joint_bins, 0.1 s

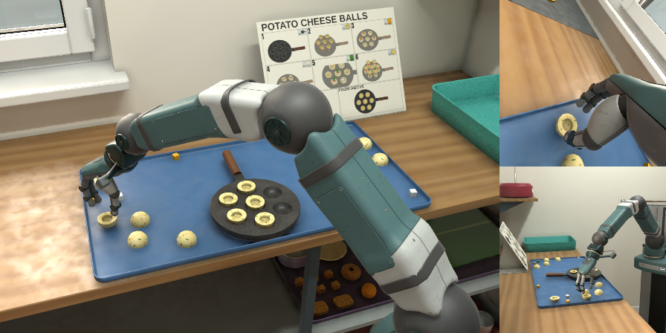R joints 2 39 80 23 0, 744 -8 59, 0 0 -100, 100 -4 0, 44, tips 15 17 124, 24 76 125, 6 76 125. Torso joints 489. Base. Camera -2 562 775, 46 -68 -57, -83 -56 1

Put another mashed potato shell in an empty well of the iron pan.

128 130 129 125 128 133 128 127 128 128 129 128 128 130 128 128 128 128 128
